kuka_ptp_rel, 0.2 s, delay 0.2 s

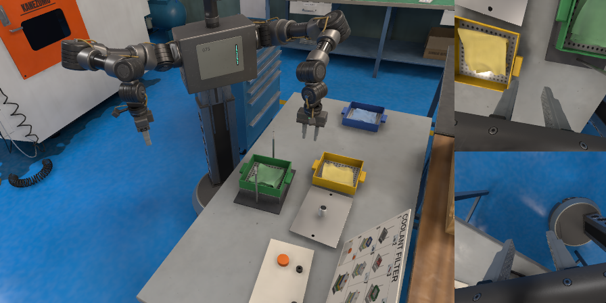R joints 136 58 -130 124 -78 19 -121, 413 -407 292, 0 0 -100, -100 -1 0, 49. L joints 110 24 -123 92 -65 18 -68, 568 230 204, 0 -1 -100, -70 -72 1, 36. Torso joints 796. Base. Camera 1496 -347 1041, -75 18 -64, 30 95 -9

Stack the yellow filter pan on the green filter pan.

R: PTP_REL {A1 0.04, A2 0.06, A3 -0.01, A4 0.05, A5 -0.02, A6 -0.01, A7 -0.01}
L: PTP_REL {A1 -2.88, A2 0.35, A3 -0.73, A4 -1.39, A5 1.76, A6 -1.90, A7 -1.24}
